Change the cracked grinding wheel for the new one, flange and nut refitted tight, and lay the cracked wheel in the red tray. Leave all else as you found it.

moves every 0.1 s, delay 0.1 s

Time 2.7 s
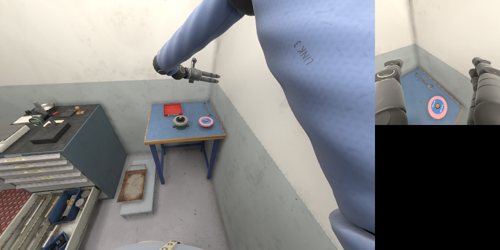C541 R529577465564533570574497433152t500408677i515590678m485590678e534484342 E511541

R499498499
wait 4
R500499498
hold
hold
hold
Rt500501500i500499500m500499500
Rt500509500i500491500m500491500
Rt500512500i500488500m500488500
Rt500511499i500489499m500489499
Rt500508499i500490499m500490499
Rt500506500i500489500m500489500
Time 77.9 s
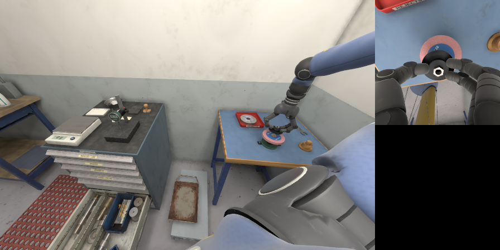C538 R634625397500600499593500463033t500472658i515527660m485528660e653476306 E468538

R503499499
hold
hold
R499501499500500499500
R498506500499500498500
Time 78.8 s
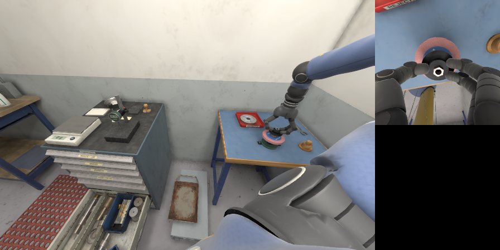C538 R635630397502600498593498463033t500472658i515527660m485528660e653478309 E468538

R499508498
R500506499
R500505499
R499504498
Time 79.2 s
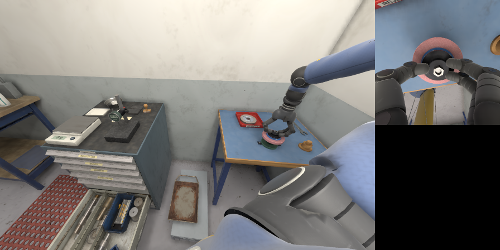C538 R635634397502600499593498463033t500472658i515527660m485528660e654481311 E468538

R499502498
hold
R500497499
hold
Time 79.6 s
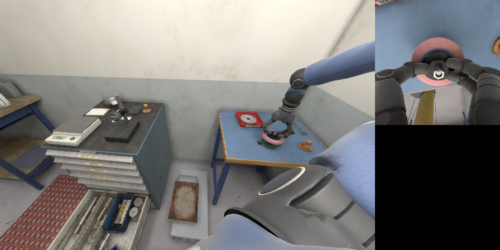C538 R635636397502600499593498463033t500472658i515527660m485528660e654482312 E468538

R500498499t500513494i500487494m500487494
Rt500504498i500495498m500495498
R499498498500499500500t500499500i500501500m500501500
Rt500498500i500502500m500502500
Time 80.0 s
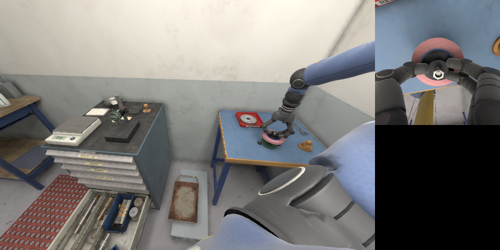C538 R635636397502600499593498463034t500471658i515527660m485529660e654482312 E468538

R500498499500500500500t500497500i500504500m500503500
R500494499
R501491498501501501500m500502500
R501488497m500501500
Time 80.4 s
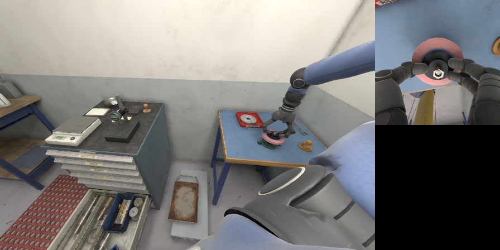C538 R635635397502600499593498464041t500468658i515531660m485532661e654481312 E468538

R501489497501500501500
R500492498
Rm500499499
hold
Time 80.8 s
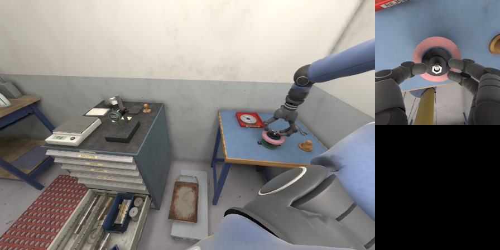C538 R636632397501600500593499463042t500467658i515531660m485532661e654479309 E468538

hold
R499498499t500509500i500491499m500492500
Rt500512500i500488499m500488500
Rt500511500i500488500m500488500
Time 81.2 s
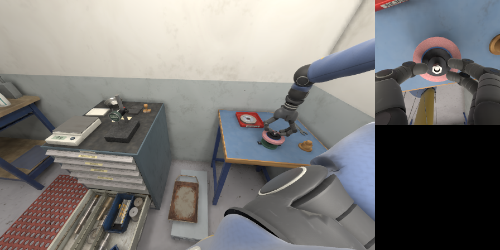C538 R636632397500600500593499463033t500472658i515527660m485528660e654479309 E468538

R500498499t500508500i500490500m500489500
Rt500506500i500495500m500495500
Rt500494500i500500499m500501500
Rt500498498i500498499m500499499
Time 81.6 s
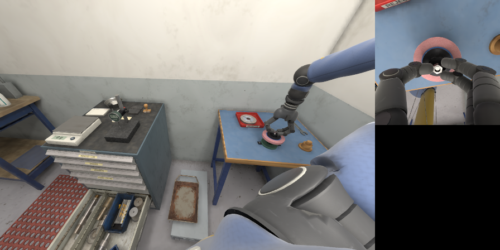C538 R636632397500600500593499464013t500481659i515516660m485516660e654479309 E468538

Rt500505494i500493496m500493496
Rt500518490i500484493m500484492
Rm500485493
R500499499t500514493m500488495
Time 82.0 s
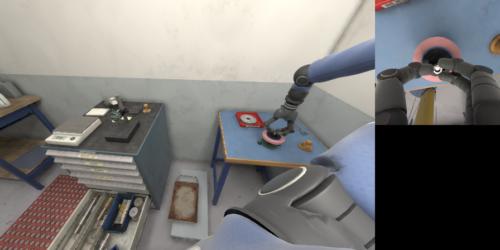C538 R636632397500600500593499463007t500482656i515510657m485513658e654479309 E468538

R500501499t500513495i500491497m500489496
R500502499t500510495i500493497m500491496
R500504499t500508496i500495498m500492497
Rt500506498i500496499m500494498
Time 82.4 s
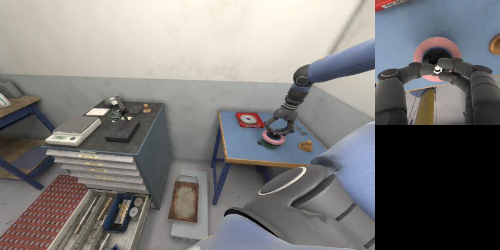C538 R636632397501600500593499463007t500482657i515510657m485512658e654479310 E468538

Rt500504499i500498500m500496499
Rt500504499
R500503499500503501500t500503499i500499500m500497500
R500503499500520501500m500498500
R501501499500539500500t500502500i500500501
R501501498500550500500i500501501m500499500
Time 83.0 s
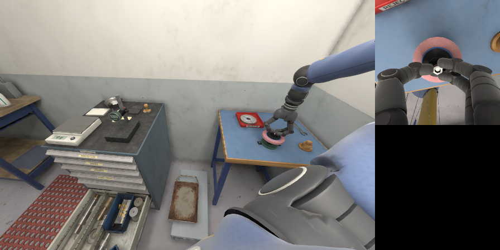C538 R636633397500600500589500454007t500481657i515509657m485512659e655481309 E468538

R500500498500551500500t500501500
R500500498500552500500
R500500499500552499500t500501500m500500501
R500500499500553499500
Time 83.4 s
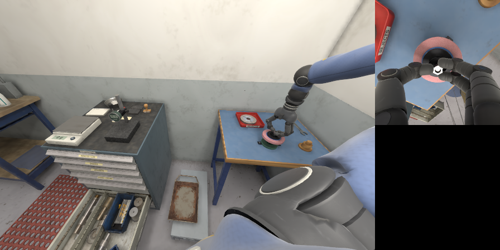C538 R636633397500600500537500407008t500481657i515510658m485512659e660486306 E468538

R499500498500549500500
R499500498500532500500e509515499
Rt500502500i500499500m500497499
hold
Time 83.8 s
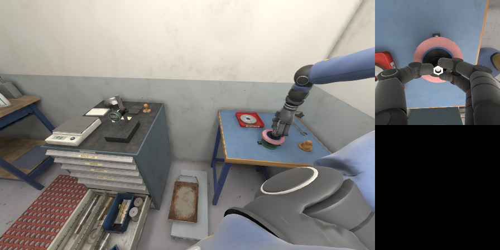C538 R636633397500600500474500403008t500481657i515510658m485513660e664492304 E468538

Rt500501500
Rm500498500
Rm500499500
Rt500499500i500501500m500501500
Rt500498500i500503500m500503500
Rt500496500i500504500m500504500
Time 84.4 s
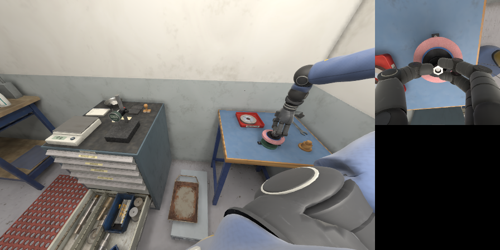C538 R636633397500600500472500404009t500480658i515510658m485514660e664493305 E468538

Rt500495500i500505500m500505500
Rt500497500i500504500
Rt500500499i500503500
R502498498t500501500m500502500
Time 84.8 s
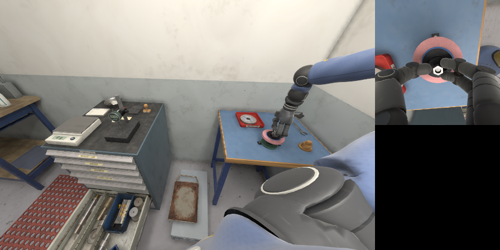C538 R636633397500600500472500404018t500476658i515515658m485518660e664493305 E468538

R515495495i500504501
R525493493t500501501
R515493501i500503501
R496496512
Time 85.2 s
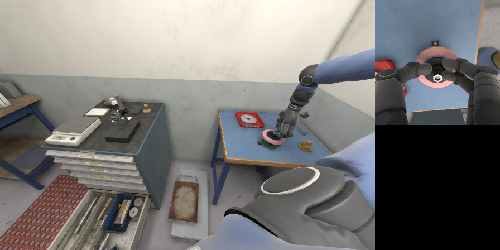C538 R642632395500600500472500404020t500477658i515519659m485521660e664491302 E468538

R476499516i500501501
R465499514
R467499504m500490496
R472499494m500495498
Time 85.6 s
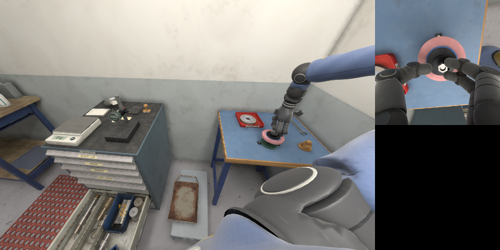C538 R634631400500600499473500404024t500478658i515526661m485522661e663493307 E468538

R491500485i500493498m500499500
R510499480i500497499
R526498482i500499500m500501501
R533498488i500501500
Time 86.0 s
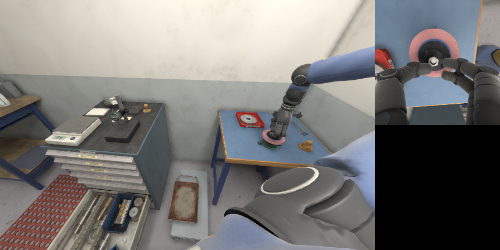C538 R632632395500600500473500404021t500476659i515520660m485520660e664492304 E468538

R532500497t500505499
R519500509t500505499
R500499518
R483499520t500501500
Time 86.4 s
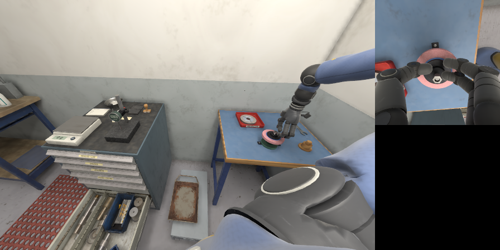C538 R643632396500600500472500404020t500478659i515521660m485520660e663490302 E468538

R469498515t500499500
R464498509t500499500m500491497
R471499497m500490496
R479500488i500494499m500497499
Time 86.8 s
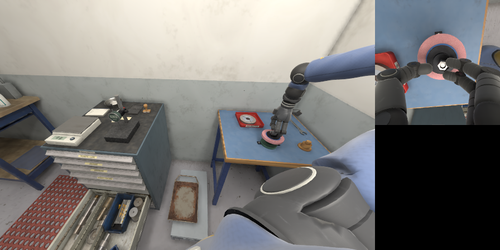C538 R632632400500600500473500404023t500478659i515526662m485521660e663493308 E468538

R501499481i500494498e503498488
R519498479i500498499m500501500e504495481
R530498485m500501500
R535499492i500501500
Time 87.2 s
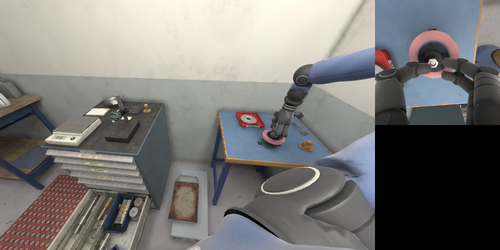C538 R634632394500600500473500404024t500473660i515520660m485520660e664491303 E468538

R526500503t500507498
R510498515
R491499519t500501499
R476499518
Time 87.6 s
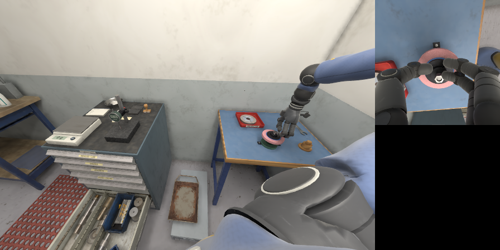C538 R642632397500600499472499404020t500479659i515521660m485523660e663491303 E468538

R465498512t500499500
R465499504m500489497
R473499493i500498500m500493497
R489499484i500493498m500498499
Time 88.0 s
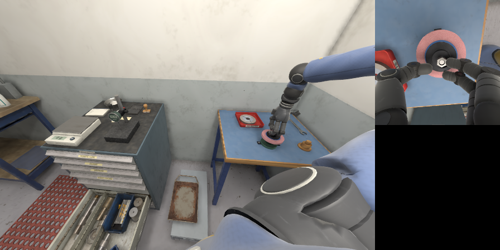C538 R630632400500600500473500404022t500478658i515525661m485520660e663494308 E468538

R511498479i500497499m500501500
R526498481i500499500
R532498490
R533500497t500506498
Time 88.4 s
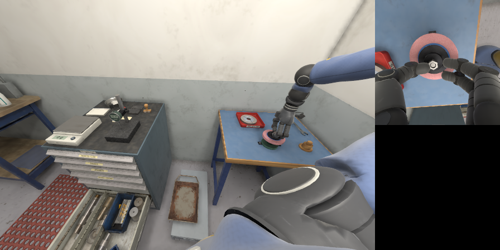C538 R636632394500600500473500404025t500472660i515520660m485520659e664491302 E468538

R518500509t500506498
R501499518t500502500
R482499519
R469498517t500499500m500498500
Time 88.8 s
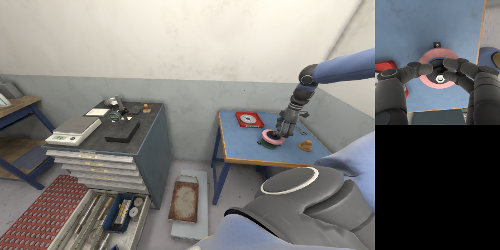C538 R641632398500600499472499404021t500479658i515520660m485526661e663491304 E468538

R465498508t500499500m500491498
R470499497m500490497
R478499488m500496498
R499499482i500495498m500499500
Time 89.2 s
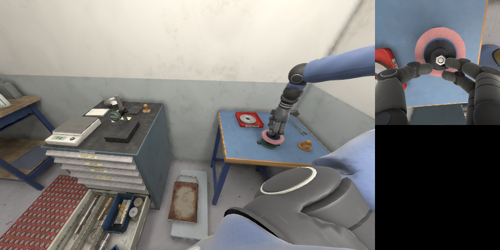C538 R629632399500600500473500404020t500478658i515523661m485519660e663493308 E468538

R520498481i500498499m500501500
R531498486i500499500m500502501e503497485
R535499493i500501500
R528500500t500505498
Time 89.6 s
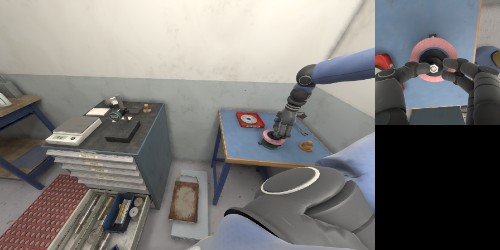C538 R638632394500600500473500404023t500475660i515520660m485520660e664490302 E468538

R514499504
R504499502t500501500
hold
hold
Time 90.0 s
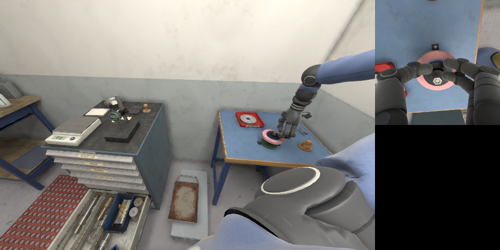C538 R643632395500600500472500404020t500478658i515521660m485521660e664490301 E468538

R494498505
R488498512
R480499514
R475499512m500497499
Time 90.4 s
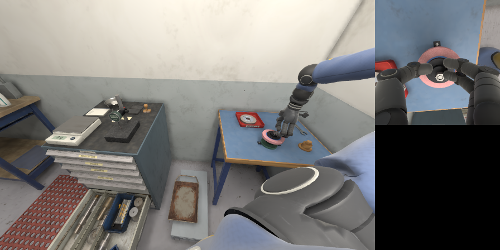C538 R641632398500600499473499404022t500478659i515521660m485526662e663491304 E468538

R474499507m500492497
R476499501m500492497
R480499496i500496500m500497499
R490499490i500494499m500500501
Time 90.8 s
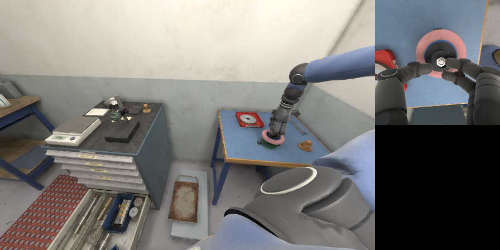C538 R631632400500600500473500404021t500478659i515524661m485519659e663494308 E468538

R504499485m500501501
R514498483i500499500
R521498486m500501500
R526499490t500502499i500501500
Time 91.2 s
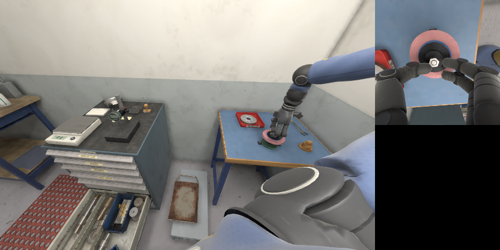C538 R633632395500600500473500404023t500474660i515520660m485520660e664492304 E468538

R524500497t500505498
R517500505t500505498
R506498512t500502499
R495499514t500500499
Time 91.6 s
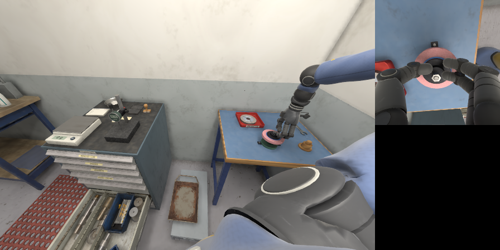C538 R642632396500600500472500404019t500479658i515520660m485521660e663490302 E468538

R484498514t500499500
R477499512m500495499
R474499508m500491497
R476500500m500491497
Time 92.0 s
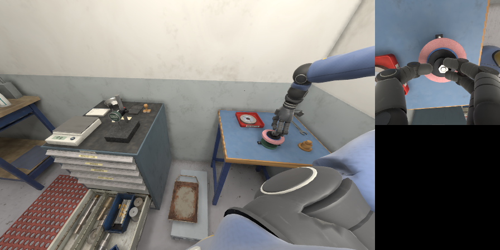C538 R636632400500600499473500404022t500478658i515522660m485524661e663493307 E468538

R478500495m500496498
R489499489i500494498m500500501
R503498485i500495499m500502501
R514498483i500498500
